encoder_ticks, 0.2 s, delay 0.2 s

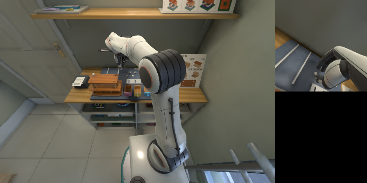R joints -22 21 84 -41 54 32, 720 208 170, -1 0 -100, 98 -19 -1, 19, tips 21 47 176, 34 87 178, 9 87 178, -14 57 94, -30 55 85. Torso joints 393. Base. Camera 18 148 655, 64 -8 -77, -12 -99 0
1799,2283,3006,1584,2667,2410,19,21,47,176,34,87,178,9,87,178,-14,57,94,-30,55,85,393,0,0,2048

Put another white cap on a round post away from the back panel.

1834,2345,3006,1557,2603,2495,20,21,46,176,34,87,178,9,87,178,-14,57,94,-30,56,84,393,0,0,2048
